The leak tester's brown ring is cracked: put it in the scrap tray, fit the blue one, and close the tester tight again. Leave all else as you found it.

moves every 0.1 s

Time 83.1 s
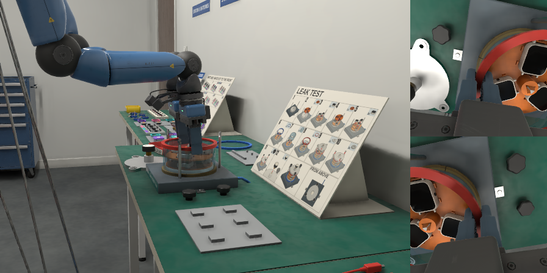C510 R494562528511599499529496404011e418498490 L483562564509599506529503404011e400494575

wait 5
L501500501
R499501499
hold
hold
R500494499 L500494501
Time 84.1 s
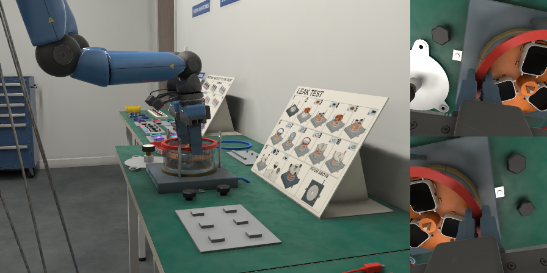C510 R494562528511599500528497404011e418498490 L483562564509599506529503404011e400494575

R500487499 L500487501
R500479499499500499500 L500479501
R499474499 L499473501
R499470500 L499469501
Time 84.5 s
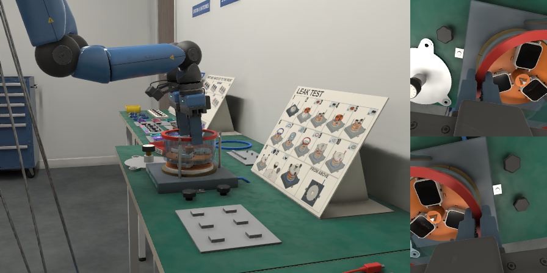C510 R494554528511599500528497404011e418498489 L483554564510599506528503404011e399494575

R499467500 L499467500
R500464500 L500464500
R500463500 L500462501
R500470500 L500469501
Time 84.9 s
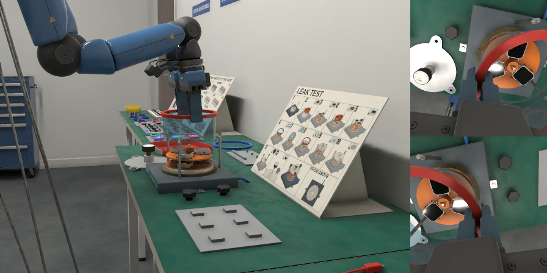C510 R494539528511599500528497404011e419498490 L483539564510599505529502404011e400494575

R500481500 L500480500
R500490499 L500489500
L500495500
hold
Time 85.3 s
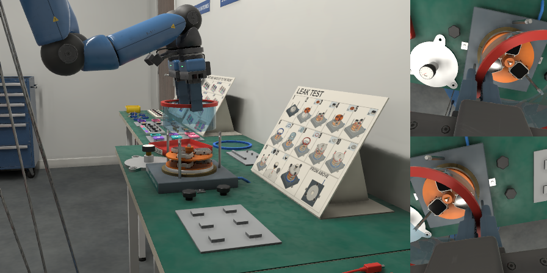C510 R494534528511599500528497404011e420497491 L483533564510599506529503404011e401493575

R499499500
hold
hold
R492500509 L492499509
R484500519 L484499520
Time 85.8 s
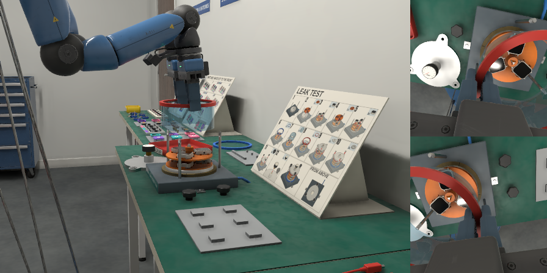C510 R492534531511599500528497404011e420498491 L481533567509599506529503404011e400494575

R476499529 L477499530
R471499536 L471499537
R468500539 L468499539
R468500539 L468499539
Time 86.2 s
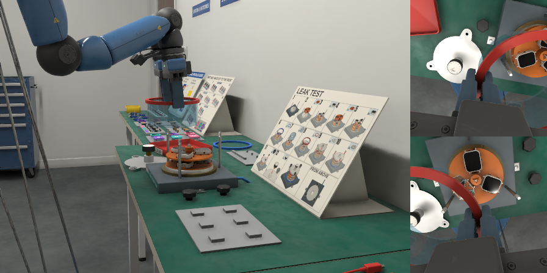C510 R479534547511599500528496404011e417498494 L468533582510599505529502404011e388498580

R469500538 L469499539
R469500538 L469500539
R469500538 L469500539
R470502538 L469501538
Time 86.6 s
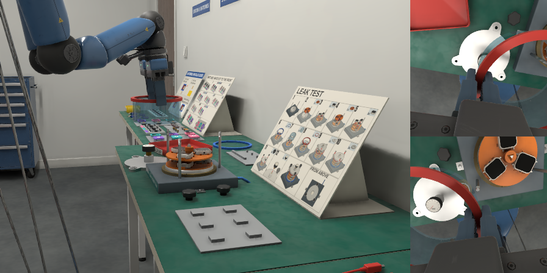C510 R466534564511599500528497404011e415497500 L455534599510599505528502404011e376500583

R473512533 L473512534
R479524526 L479524527
R488533514 L488532515
R497535503 L497535504
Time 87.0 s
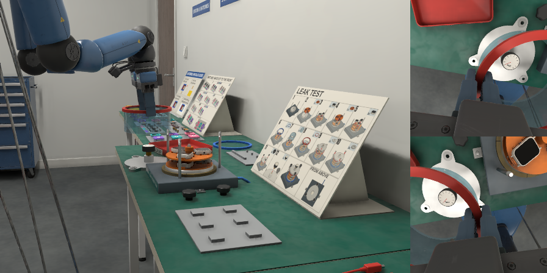C510 R458545573511599500528497404011e413496504 L447545609509599505529502404011e367501582

R501528498 L501527499
R501517498 L501516499
R500508499 L500508500501500500500
hold
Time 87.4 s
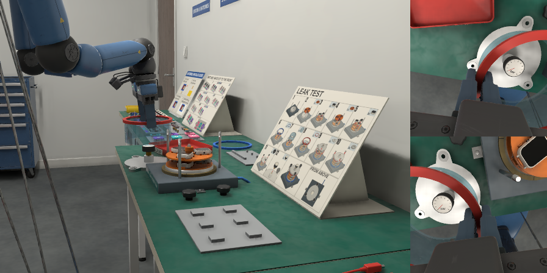C510 R458552573511599500528497404011e413496503 L448552609510599506528503404011e366501582

R500500500
R500500499
hold
hold
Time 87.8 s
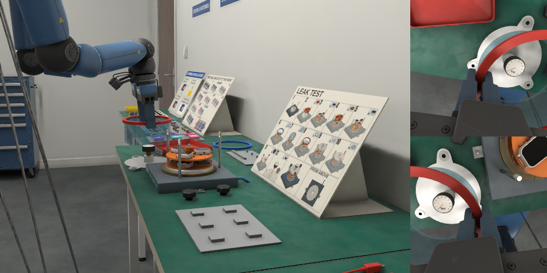C510 R458552573511599500528497404011e413497503 L447552609510599506528503404011e366501582

R501509498 L500509499
R501519498 L501519499
R501526498 L500525499
R500527499 L500527500
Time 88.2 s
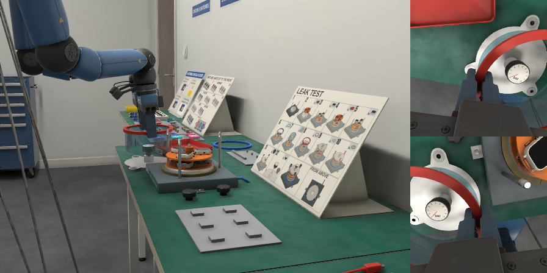C510 R459561572511599500528497404011e413497503 L448561608509599505529503404011e366501582

R500523499 L500523500
R500516499 L500516501
R500511499 L500510500
R500508499 L499507500
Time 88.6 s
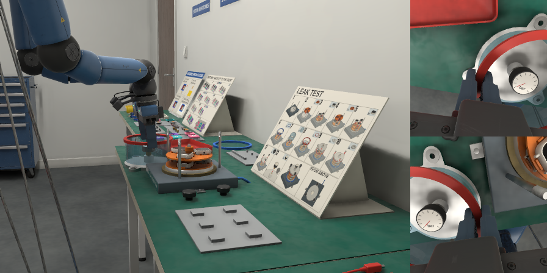C510 R459568573511599500528497404011e413496504 L448568608510599505528503404011e366501582

R500504499 L500504500
R499502499499500500516 L500502500501500500516
hold
hold
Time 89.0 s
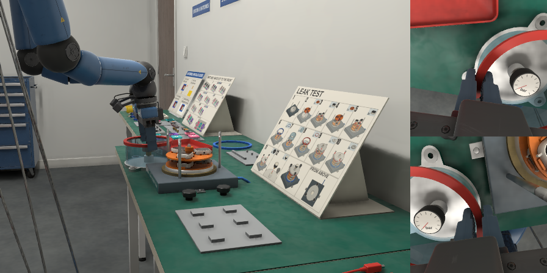C510 R458569572511599500528497404022e413496504 L448569608510599506528503404019e366501582

R500499500 L500499501501499500500
hold
hold
hold
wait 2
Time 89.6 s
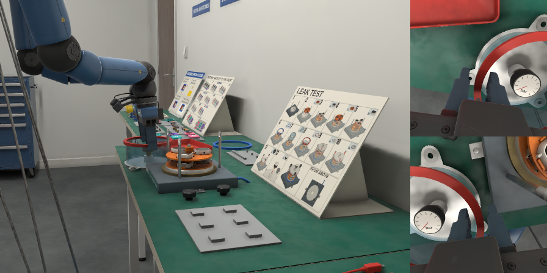C510 R459569572511599500528497404027e413496504 L448569608510599506529503404027e366501582

R500488499 L499489499
R500475499499500500473 L500478499500500501473
R501465498 L504474495
R505460493500500501500 L510475489
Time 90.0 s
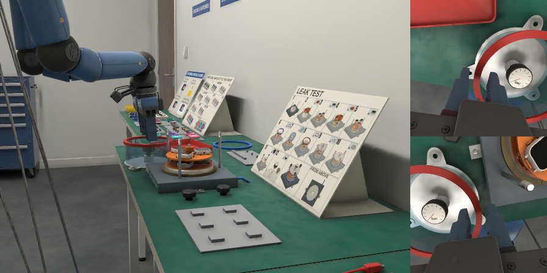C510 R459560572511599499528496404027e413496503 L449561607509599506529503404026e366501582

R515466480500500502500 L517481480499500501500
R525476467500500502500 L523488472499500502500
R530487459500500502500 L527494468499501503500
R532494456500500502500 L529498466498501502500
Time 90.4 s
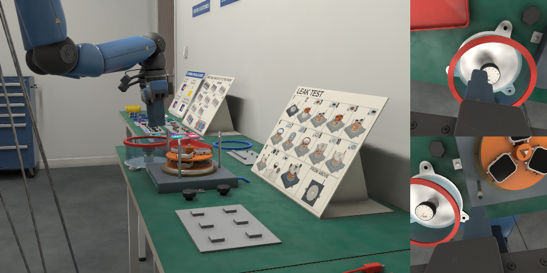C510 R468548559508600500529497404000e414498497 L458555596506600505528503404000e375500583

R532498457499500502500 L529500465498500502500
R532499457499500502500 L528501465
R532501457 L528503467498500502500
R531505458500500501500 L527507467
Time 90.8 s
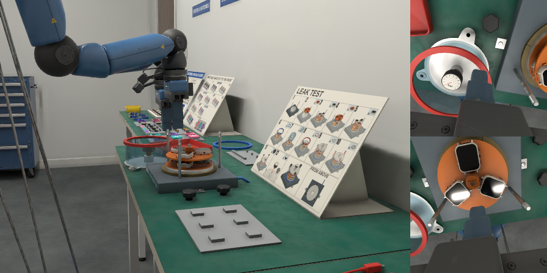C510 R482548540505600500529498404000e416498492 L471556581503600503528502404000e389498581

R530514460500500502500 L525512469498500502500
R527523463499501502500 L521519473498500502500
R519535474499501502500 L516526481498500501500
R511544485500500502500 L510531488498500501500
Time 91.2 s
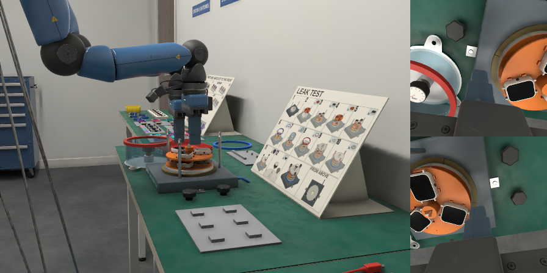C510 R494558525501600500528499404000e421497490 L480565570500600501529501404000e402493577

R505544494 L504530494
R500539499 L501525499
R499528500 L499519501
R499518501 L500512500
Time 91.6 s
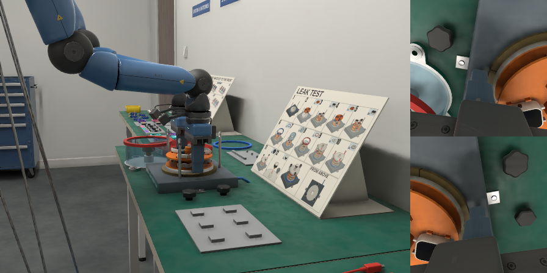C510 R495575523500600500528500404000e425496491 L482576568499600500529500404000e407490577

R500509501 L500507500
R500504500
L500500500
hold
